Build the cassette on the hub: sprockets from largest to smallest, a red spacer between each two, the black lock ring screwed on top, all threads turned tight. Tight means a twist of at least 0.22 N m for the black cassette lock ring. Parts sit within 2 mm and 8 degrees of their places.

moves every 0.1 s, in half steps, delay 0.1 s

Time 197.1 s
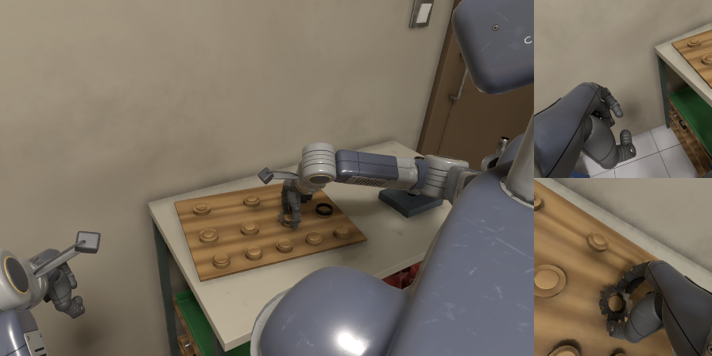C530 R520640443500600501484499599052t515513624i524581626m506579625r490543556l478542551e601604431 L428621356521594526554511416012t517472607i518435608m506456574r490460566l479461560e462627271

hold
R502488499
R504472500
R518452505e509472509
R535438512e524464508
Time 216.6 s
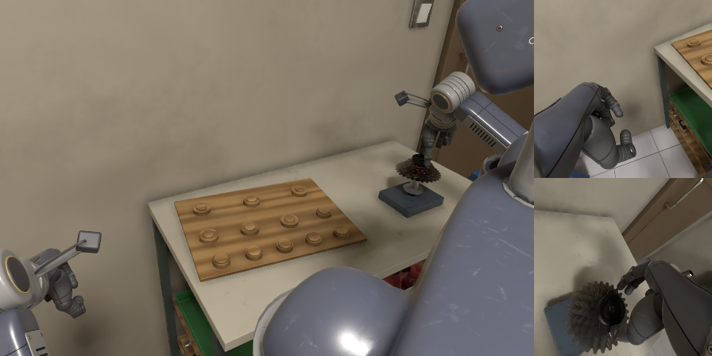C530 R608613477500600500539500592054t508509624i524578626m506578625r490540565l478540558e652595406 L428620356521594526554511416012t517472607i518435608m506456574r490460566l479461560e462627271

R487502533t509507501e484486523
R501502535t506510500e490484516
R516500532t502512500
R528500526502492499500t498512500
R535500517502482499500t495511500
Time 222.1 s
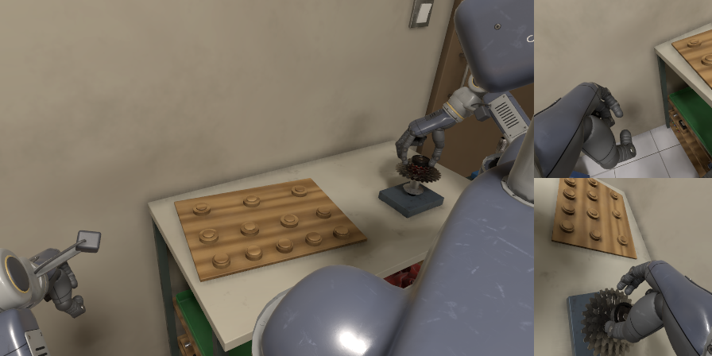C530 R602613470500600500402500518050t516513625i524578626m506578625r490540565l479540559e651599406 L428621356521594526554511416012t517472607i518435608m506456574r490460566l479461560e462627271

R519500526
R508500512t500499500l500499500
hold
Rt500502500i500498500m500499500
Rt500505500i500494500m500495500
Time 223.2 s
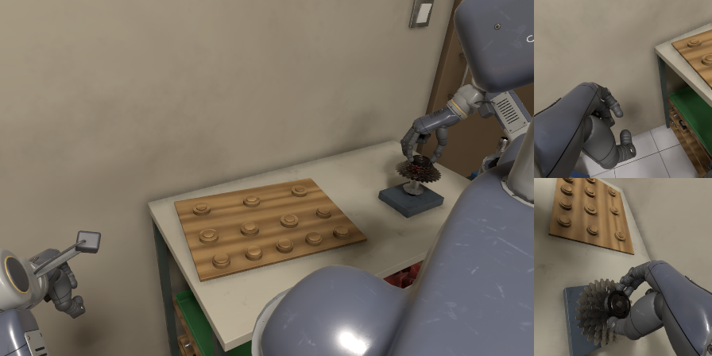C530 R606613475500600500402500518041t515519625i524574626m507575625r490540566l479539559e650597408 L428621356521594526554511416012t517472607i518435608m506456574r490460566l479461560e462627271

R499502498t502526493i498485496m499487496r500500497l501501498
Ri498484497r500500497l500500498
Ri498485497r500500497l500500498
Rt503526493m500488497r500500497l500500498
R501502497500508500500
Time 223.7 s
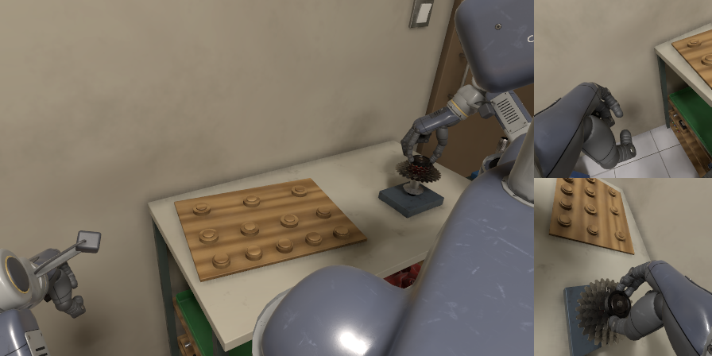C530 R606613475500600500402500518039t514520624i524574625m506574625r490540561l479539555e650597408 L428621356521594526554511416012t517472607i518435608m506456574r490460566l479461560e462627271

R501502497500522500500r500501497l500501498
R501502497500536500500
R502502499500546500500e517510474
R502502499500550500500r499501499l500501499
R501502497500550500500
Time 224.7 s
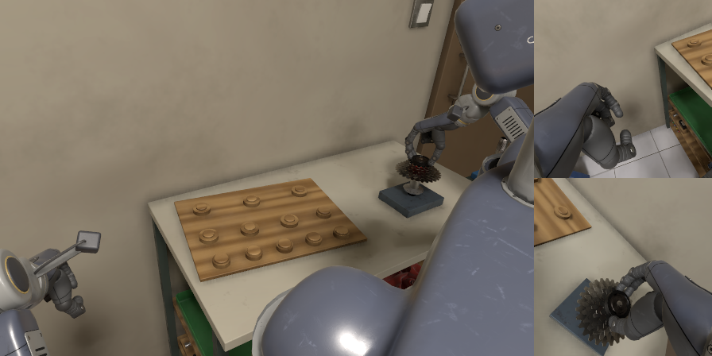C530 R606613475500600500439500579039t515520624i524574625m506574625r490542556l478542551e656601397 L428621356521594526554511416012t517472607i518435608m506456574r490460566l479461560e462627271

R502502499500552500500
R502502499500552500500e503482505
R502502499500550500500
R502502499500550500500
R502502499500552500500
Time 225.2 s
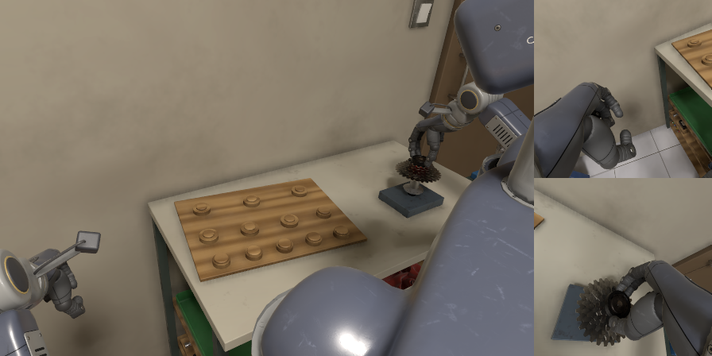C530 R606613475500600500483500599039t514520624i524574625m506574625r490542556l478542551e657599397 L428621356521594526554511416012t517472607i518435608m506456574r490460566l479461560e462627271

R502502499500552500500
R502502499498552501500e488476530
R502502499498544501500
R502502499500536500500
R502502499500524500500
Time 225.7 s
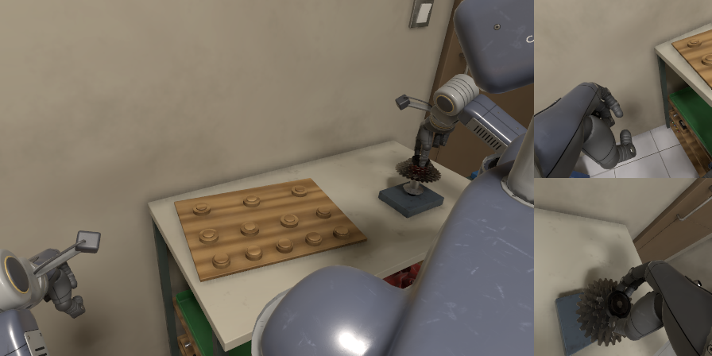C530 R606613475499600500530500595039t514520624i524574625m506574625r490542556l478542551e654595403 L428621356521594526554511416012t517472607i518435608m506456574r490460566l479461560e462627271

hold
Rt502523494i499487497m500490497r500501500
Rt503526493i499486497m500489497
Rt502524494i499487497
Rt501511498i499494499m500495499
Rt499500500i499501500m500501500r500499500
Rt500498500i499502500m500502500
Rt500498500i500503500m500503500
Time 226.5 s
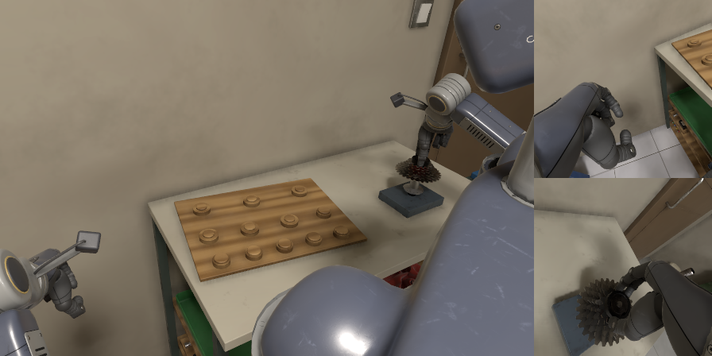C530 R606613475500600500540500592041t514518624i524574625m506574625r490543556l478542551e652595406 L428621356521594526554511416012t517472607i518435608m506456574r490460566l479461560e462627271

Ri500503500
Rt500499500i500502500
R501500497500484500500
R501500497500460500500
R501502497500436500500i500499500r500500502l500499501e522512463
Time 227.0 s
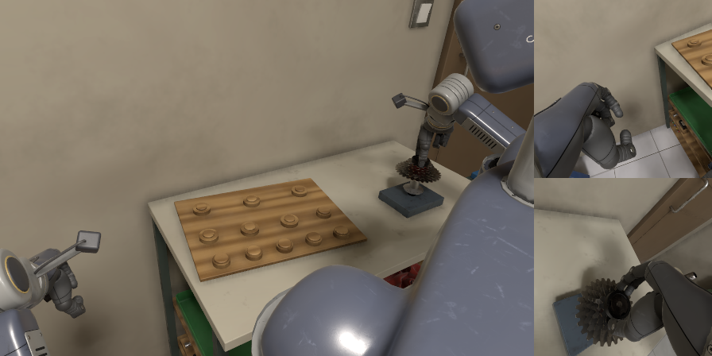C530 R606613475500600500531500595046t514516624i524577625m506577625r490542556l478542551e653595405 L428621356521594526554511416012t517472607i518435608m506456574r490460566l479461560e462627271

R501502497500420500500r500499504l500498504
R501502497500412500500l500499503
R500502500501410502500
R500502500501410502500r500500502l501500502e499506498
R502502499500410500500
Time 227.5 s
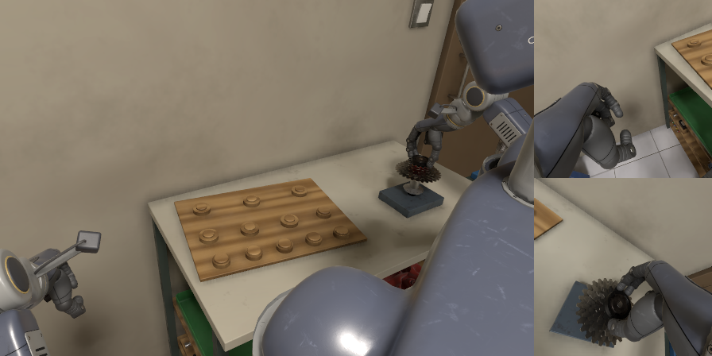C530 R606613475500600499455500589046t514516624i524577625m506577625r490541560l478541554e656600397 L428621356521594526554511416012t517472607i518435608m506456574r490460566l479461560e462627271

R501502497500408500500r500500502
R501502497501408502500l500499501
R501500497503420501500m500500501e477478544
R499500498502436499500
R501500497500460500500r500500501l500500501
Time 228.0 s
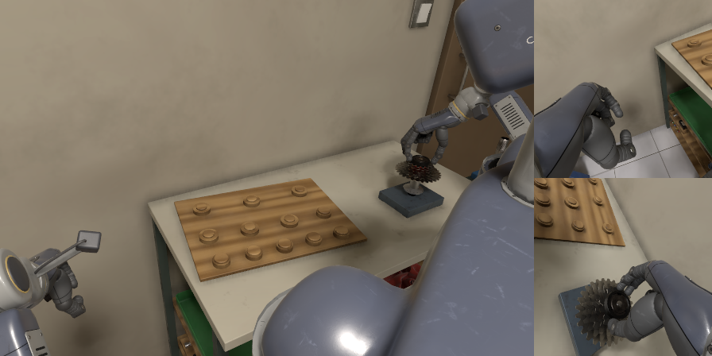C530 R606613475500600500404500529046t514516624i524577625m506577625r490541562l478539556e652598405 L428621356521594526554511416012t517472607i518435608m506456574r490460566l479461560e462627271

R501502497500484500500t501500500
R501502497r500499501
Rt501502500i500498500m500498500r500499503l501500503
Rt500505500i500495500m500494500
Rt500505500i500495500
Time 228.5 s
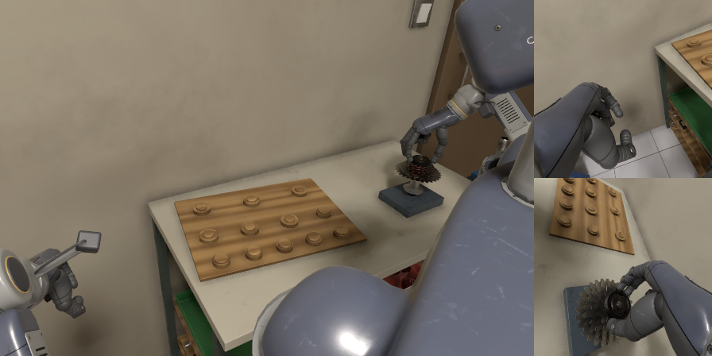C530 R606613475500600500401500517044t515517625i524576625m506576626r490540565l479539558e650596408 L428620356521594526554511416012t517472607i518435608m506456574r490460566l479461560e462627271

Rt500501500i500498500m500500499
Rt501508498i499497499m500497498l500500499
Rt501518496i499492498m500492497r500500498l500500497
Rt502527493i499487497m500487496r500500497
hold
Rm500487497r500500497l501501498
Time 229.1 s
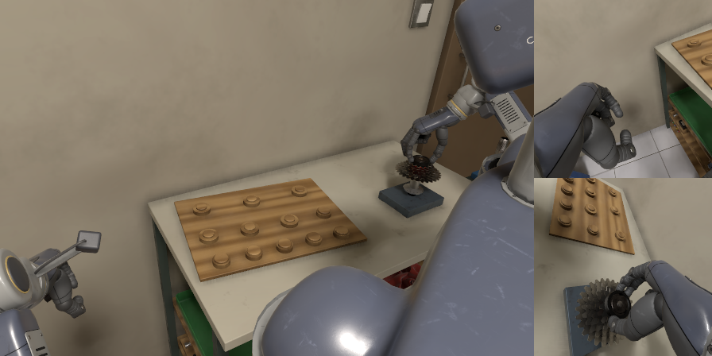C530 R606613475500600500402500518039t515520624i524573625m506574625r491540563l479540557e650596408 L428621356521594526554511416012t517472607i518435608m506456574r490460566l479461560e462627271

Ri498487498r500500497l501501498
Ri498487497l501501498
Rr500500497l500500498
R501500497500508500500
R501500497500522500500r500501497l500500498
R501502497500536500500e517504476
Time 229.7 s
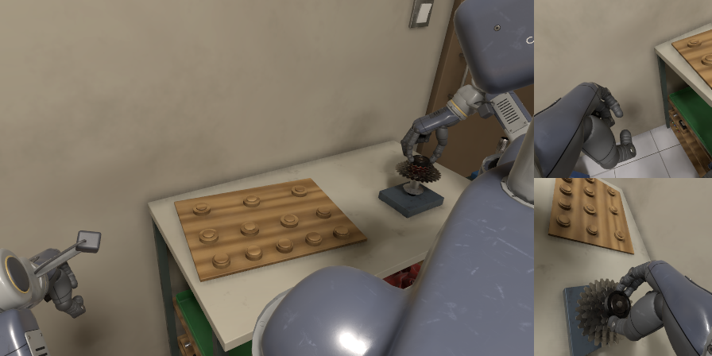C530 R606613475500600500402500520038t515520624i524573625m506573625r491540559l479540554e650597408 L428621356521594526554511416012t517472607i518435608m506456574r490460566l479461560e462627271

R502502499500546500500
R502502499500550500500r499501499l500501498
R502502499500550500500
R502502499499550498500
R501502497499552498500t504526493r500501499
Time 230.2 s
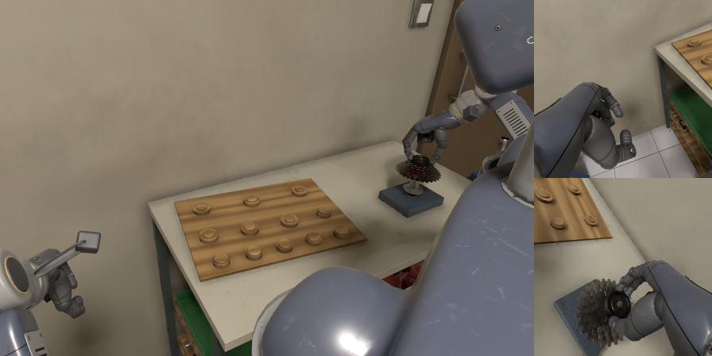C530 R606613475499600500419500558038t514520624i524573625m507573625r490541557l479541551e655600400 L428621356521594526554511416012t517472607i518435608m506456574r490460566l479461560e462627271

R502502499500552500500e512496483
R502502499500552500500
R501502497500552500500
R501502497500550500500
R502500499500540500500e504484503
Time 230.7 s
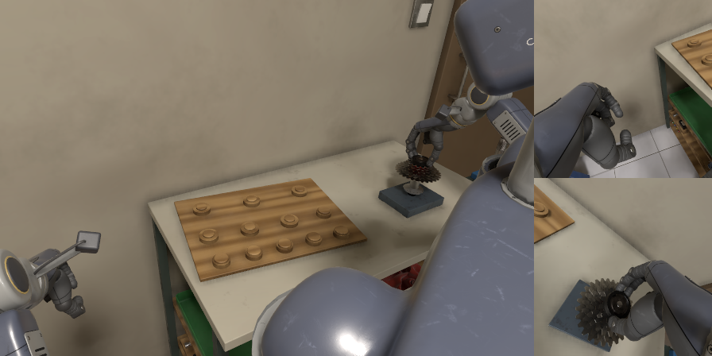C530 R606613475500600500456500590038t515520624i524573625m507573625r490542556l478542551e657600396 L428621356521594526554511416012t517472607i518435608m506456574r490460566l479461560e462627271

R502500499500528500500
R502500499500520500500
R502500499500516500500
R502500499500516500500
R502500499500518500500
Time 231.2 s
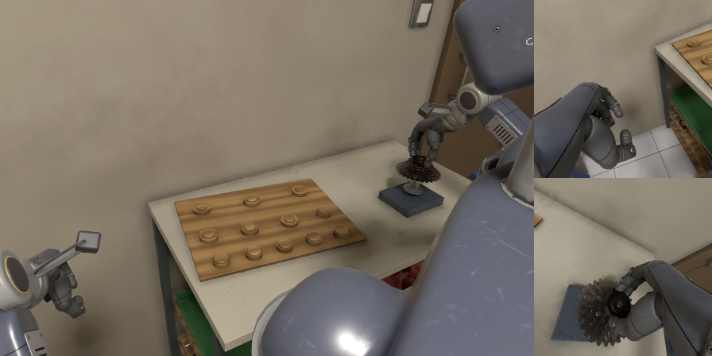C530 R606613475500600500481500598038t515520624i524573625m507573625r490542556l478542551e658598396 L428621356521594526554511416012t517472607i518435608m506456574r490460566l479461560e462627271

R502500499500518500500
R502500499500518500500
R502500499500518500500
R502500499500518500500
R501500497500516500500
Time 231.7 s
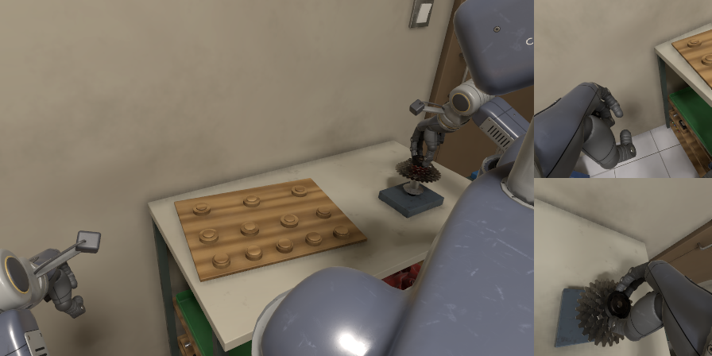C530 R606613475500600500497500600038t515520624i524573625m507573625r490542556l478542551e657597398 L428621356521594526554511416012t517472607i518435608m506456574r490460566l479461560e462627271

R501500497500518500500e498486510
R502502499498528501500t505526493r500501500
R502500499500542500500
R501500497500544500500
R502502499500536500500
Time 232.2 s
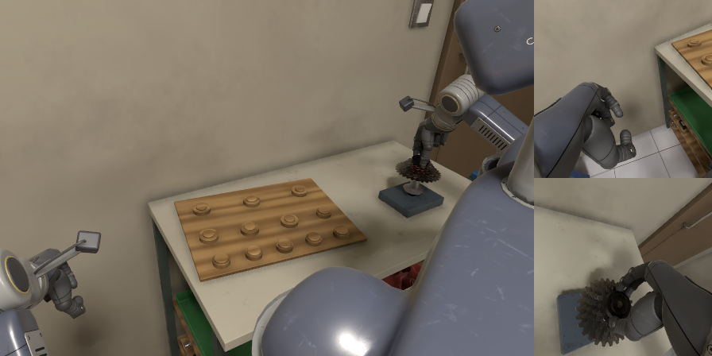C530 R606613475500600500522500598038t515520624i524573625m507573625r490543556l478542551e655595402 L428621356521594526554511416012t517472607i518435608m506456574r490460566l479461560e462627271

R502500499500522500500e491484518
R501500497500510500500
hold
Rt507526493m499487496
Rt506524494i498489498m499488496
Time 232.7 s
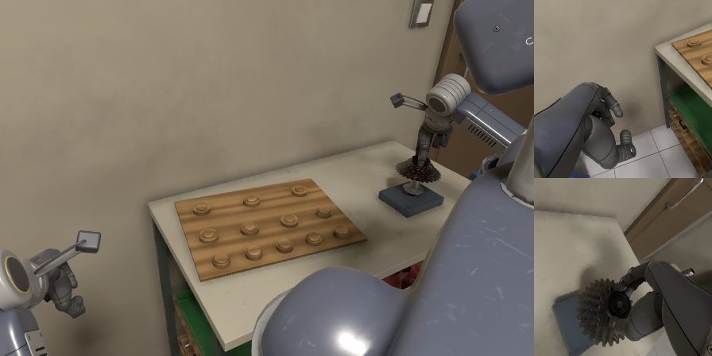C530 R606613475500600500539500592038t514520624i524573625m507573625r490543556l478542551e653593405 L428621356521594526554511416012t517472607i518435608m506456574r490460566l479461560e462627271

Rt503511498i499495499m500495498
Rt499500500i500501500m501500500
Rt500498500i500502500m500502500
Rt500497500i500503500m500503500
Rt500498500
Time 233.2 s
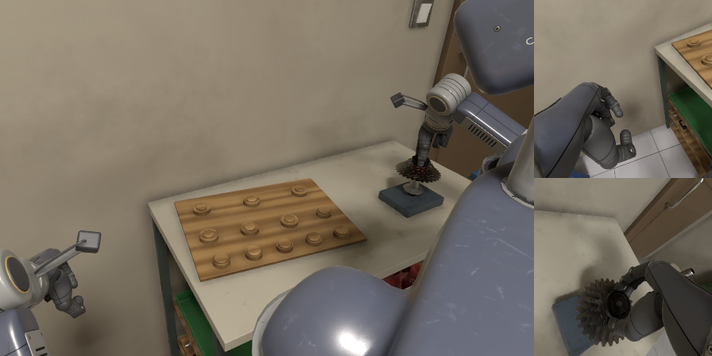C530 R606613475500600500539500592043t514517624i525575625m507575625r490543556l478542551e653593405 L428621356521594526554511416012t517472607i518435608m506456574r490460566l479461560e462627271

hold
R502502499500484500500r500499502l500499501
R502502499500460500500i499500500r500497504l500499503
R501502497500438500500t501501500r500498506l501498506
R501502497500420500500e520516459
R501502497498412501500r500501503l500499504
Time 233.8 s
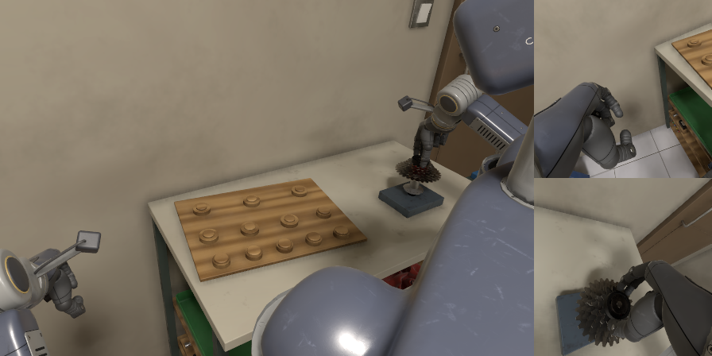C530 R606613475500600500513500599046t514516624i524577625m507577625r490540560l478540554e656596400 L428621356521594526554511416012t517472607i518435608m506456574r490460566l479461560e462627271

R501502497500410500500r500500502l500500502
R502502499501408502500r500500502
R502502499501408502500
R499502498500410500500e484492532
R499502498502410499500
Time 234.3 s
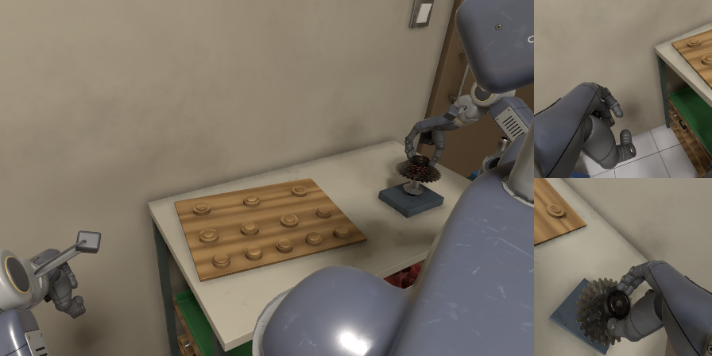C530 R606613475500600499433500575045t515517624i524577625m507577625r490541564l479539558e656600397 L428621356521594526554511416012t517472607i518435608m506456574r490460566l479461560e462627271

R501500497502420499500
R501500497500434500500m499500500e477476540
R501500497500460500500l500500501
R501500497500484500500r500500501
hold
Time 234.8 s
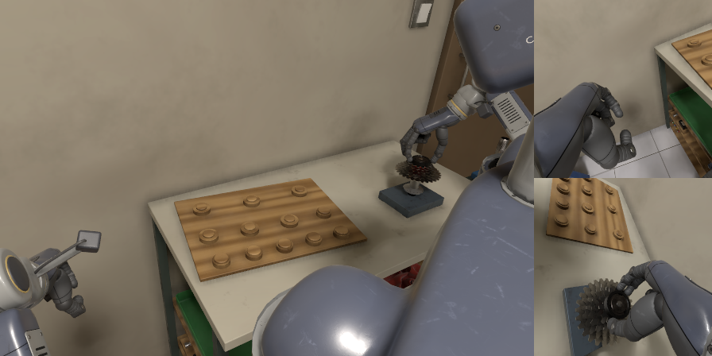C530 R606613475500600500402500519045t515517624i524577625m506577625r490541564l479539558e651595407 L428621356521594526554511416012t517472607i518435608m506456574r490460566l479461560e462627271

Rt500502500i500499500m501499500r500500501l500500501
Rt500505500i500495500m501495500
hold
Rt500501500i500499500m500499500
Rt501512498i499496499m499496499r500500499l501500499
Rt502522495i499491498m499491497r500500497l501500497
Rt502528492i499487497m499488496
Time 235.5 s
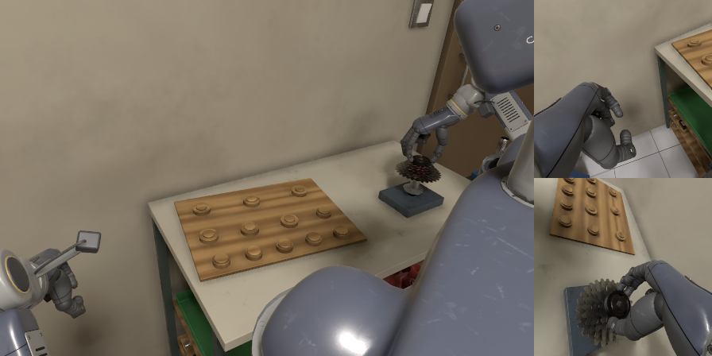C530 R606613475500600499401500517041t515519624i524575625m506575625r490541565l479539559e650595408 L428621356521594526554511416012t517472607i518435608m506456574r490460566l479461560e462627271

Rt502526493m500488496r500500497
Rt503527493i498486497m500486496r500500497l500500498
Rl500500498
Rr500500497l500501498
Rm500487496r499500497l501501498
R499502498502510499500
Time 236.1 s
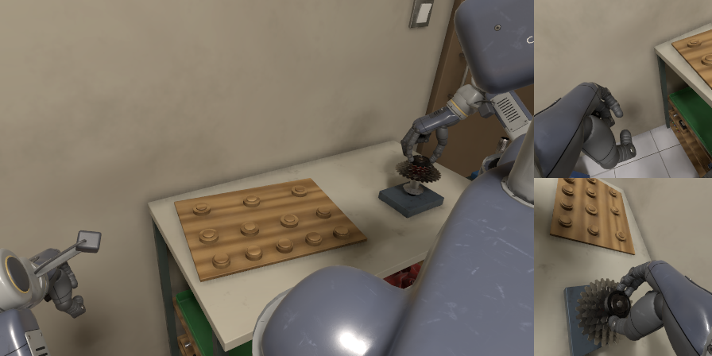C530 R606613475500600499401500517039t515520624i523574625m506574625r491540560l479540554e651595408 L428621356521594526554511416012t517472607i518435608m506456574r490460566l479461560e462627271

R499502498502524499500r500501498l500501498
R501500497500536500500
R501502497500544500500e517510472
R502502499501540502500r499501498l500501498
R502500499501528502500
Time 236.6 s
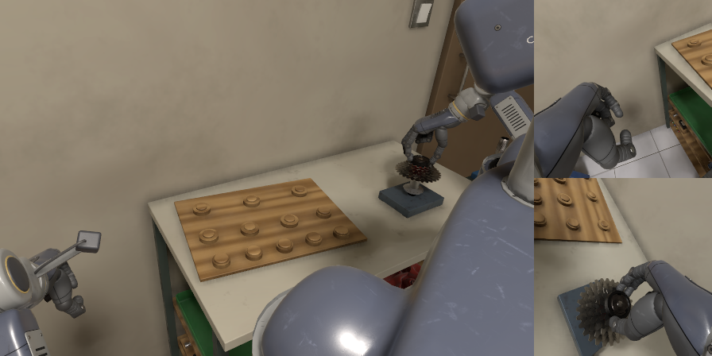C530 R606613475500600500410500544039t513520624i524574625m507574625r490541557l479541552e653597403 L428621356521594526554511416012t517472607i518435608m506456574r490460566l479461560e462627271

R500502500500520500500
R500502500500518500500
R502500499500518500500t506528492r500501500
R502502499500518500500e507494492
R500502500500528500500
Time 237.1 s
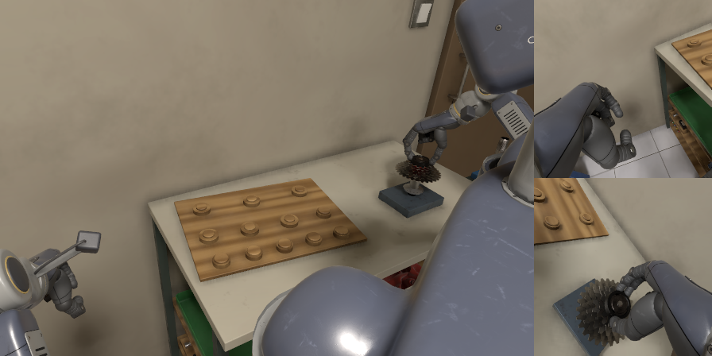C530 R606613475500600500420500560039t513520624i524574625m507574625r490542556l478542551e655599400 L428621356521594526554511416012t517472607i518435608m506456574r490460566l479461560e462627271

R501500497502540499500
R501502497502538499500
R500502500500528500500
R503502501500520500500t507528493m499486496
R502502499500518500500
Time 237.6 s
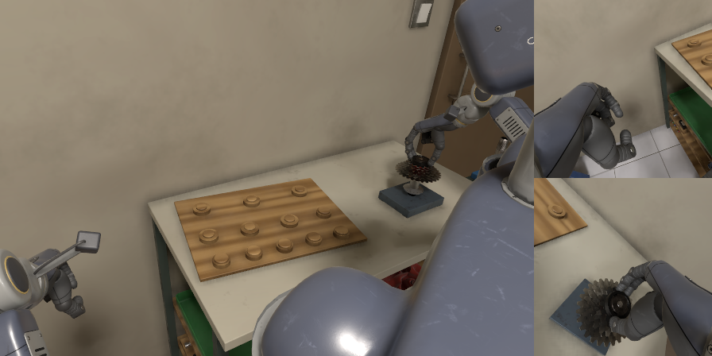C530 R606613475500600500441500581039t513520624i524573625m507574625r490543556l478542551e657599396 L428621356521594526554511416012t517472607i518435608m506456574r490460566l479461560e462627271

R502502499500518500500e504490498
R503502501500518500500
R503502501500528500500
R503502501500542500500
R504500500500540500500
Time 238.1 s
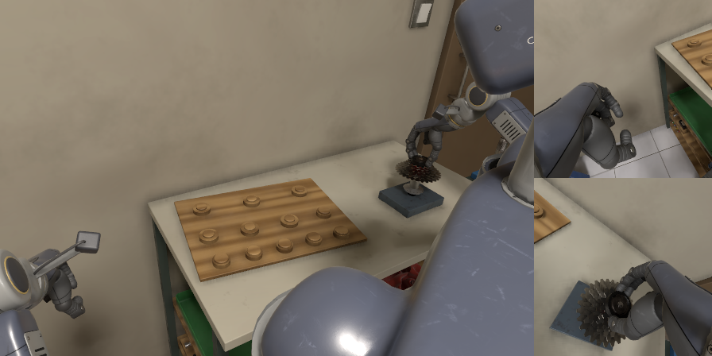C530 R606613475500600500459500591039t515520625i524573625m507574625r490543556l478542551e658598395 L428621356521594526554511416012t517472607i518435608m506456574r490460566l479461560e462627271

R504500500500528500500e504484503
R504502500500522500500t505527492i498489498m499487496
R504502500501520497500
R504500500499518498500
R504500500500518500500
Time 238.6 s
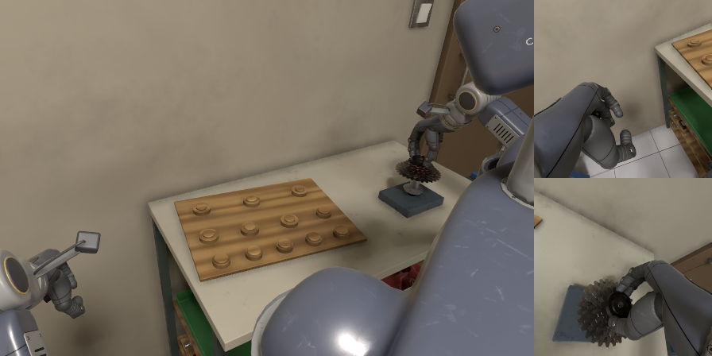C530 R605613475500600500482500598038t515520624i524573625m507574625r490543556l478542551e658596396 L428621356521594526554511416012t517472607i518435608m506456574r490460566l479461560e462627271

R506502499500530500500
R506502499499544498500
R506502499499542498500
R506500499500530500500
R508500498499522498500e495484513
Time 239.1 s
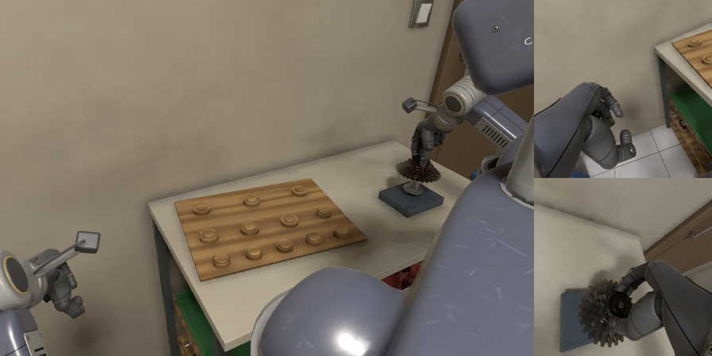C530 R605613475499600500511500599038t514520624i524572625m507575625r490543556l478542551e657594399 L428621356521594526554511416012t517472607i518435608m506456574r490460566l479461560e462627271

R508502498499520498500e495480513
R506502499499518498500
R504500500500518500500t508526493
R506502499498524501500
R506502499497530499500
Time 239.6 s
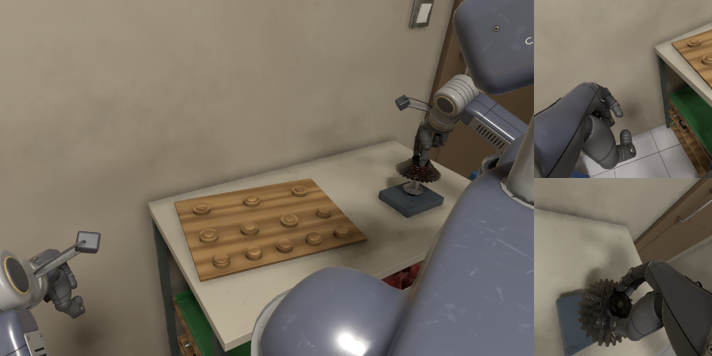C530 R605613475499600501527500596038t513520624i524573625m506574625r490543556l478542551e656592402 L428621356521594526554511416012t517472607i518435608m506456574r490460566l479461560e462627271

R502502499500494500500
hold
hold
hold
hold
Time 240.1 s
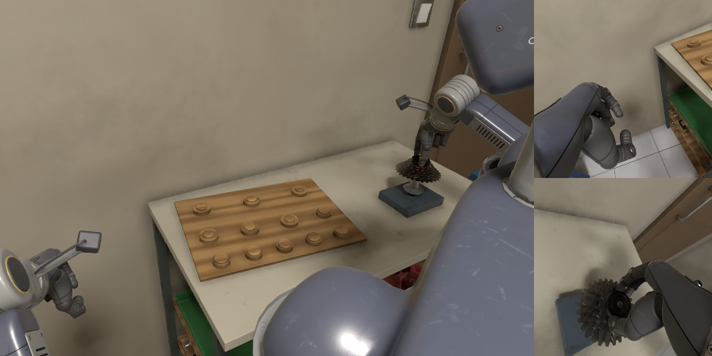C530 R606613475499600501526500596039t515520624i524573625m506574625r490543556l478542551e655593402 L428620356521594526554511416012t517472607i518435608m506456574r490460566l479461560e462627271

R499502498500510500500
R499502498500520500500
R499502498500524500500e491484518
R502500499500522500500
R502502499500514500500t510526493
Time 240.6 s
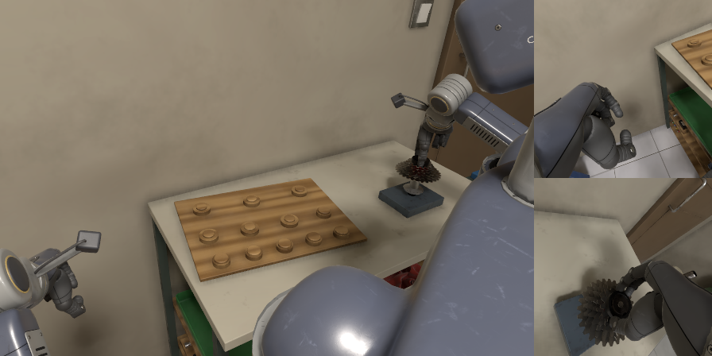C530 R605613475499600501538500592039t512520624i524573625m506574625r490543556l478542551e654591404 L428621356521594526554511416012t517472607i518435608m506456574r490460566l479461560e462627271

hold
Rt507525493
hold
Rt502519495i498492498m500490497
R503502496499502498500t500506499i499497499m500497499
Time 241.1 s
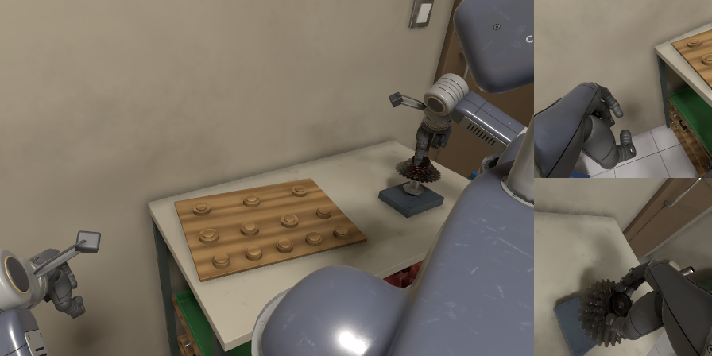C530 R605613475499600501542500591037t520521624i524572625m506574625r490543556l478542551e653591405 L428621356521594526554511416012t517472607i518435608m506456574r490460566l479461560e462627271

R505502497499498498500t499499500i500501500m500501500
R505502497499484498500t499498500i500502500m500502500
R503502496500466500500t499497500i500503500m500503500
R503502496500446500500m500503500
R502502499500436500500m500501500e520514464
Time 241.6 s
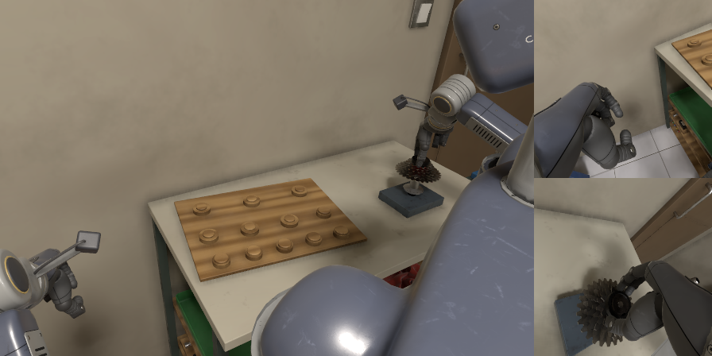C530 R606613475500600500525500597044t519517624i524576625m506577625r490543556l478542551e655592403 L428621356521594526554511416012t517472607i518435608m506456574r490460566l479461560e462627271

R502500499500442500500
R499500498500454500500t499499500m500499500r500500501l500500501
R499500498501474502500
Rr500499502
R501502497t499500500l501498502
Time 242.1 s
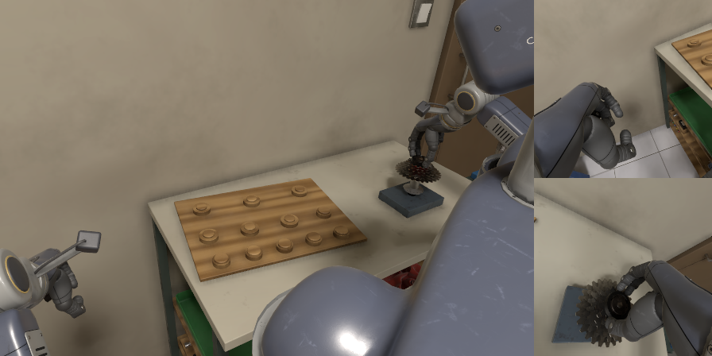C530 R606613475500600500484500599046t518516624i524576625m506577625r490543557l478542551e658596396 L428621356521594526554511416012t517472607i518435608m506456574r490460566l479461560e462627271

Rt497504500i500496500m501496500r500498509l501497508
Rt497505500
Ri500496500m500496500
Rt499505500i500499500m500498500
Rt500516497i499494499m500493498r500500498l500500499
Rt501526493i498489497m500489496r500500497l501500497
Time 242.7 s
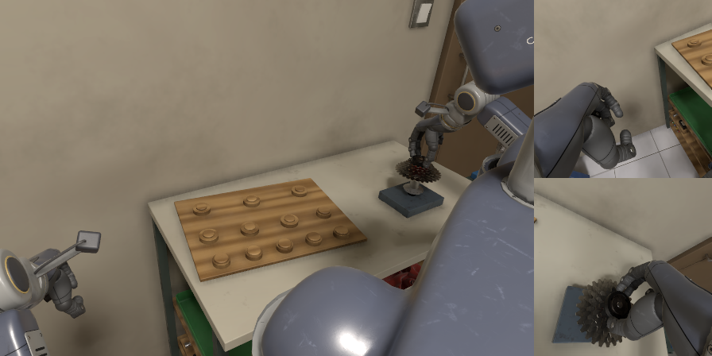C530 R606613475500600500484500599041t516518625i524574625m506574625r490540566l479539559e658596396 L428621356521594526554511416012t517472607i518435608m506456574r490460566l479461560e462627271

Rt502529492i498487497m499487496
Rt502529492i498485497m499485496r500500497l501501497
Rr500500497
Rl501500498
Ri499486497r500500497l500500498
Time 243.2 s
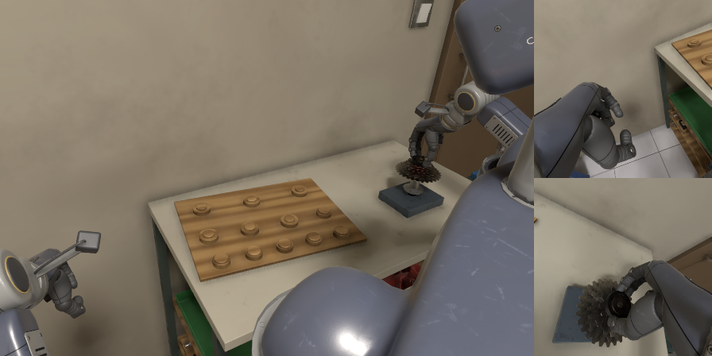C530 R606613475500600500484500599038t516520624i523572625m505573625r490540561l479540555e658596396 L428621356521594526554511416012t517472607i518435608m506456574r490460566l479461560e462627271

R502500499500502500500
R502500499500512500500t502527492i499487497m500487496r500501497l500500498
R502502499500526500500
R502502499500540500500t502526493i498488497m500488496r500501498l500501498e495480518
R502500499500548500500t504526493
R504500498501540497500t508525494i497489498r500501499
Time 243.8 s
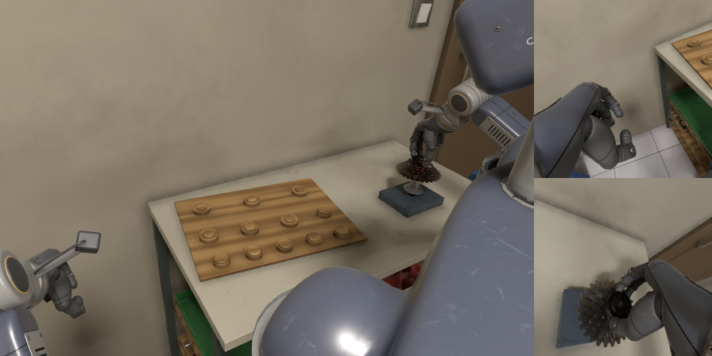C530 R605613475500600500502500600038t512519624i525572625m506573625r490541557l479540552e658594398 L428621356521594526554511416012t517472607i518435608m506456574r490460566l479461560e462627271

R504502498500490500500t512525494i497490498l500501499
hold
Rt510525494r499501499
hold
hold
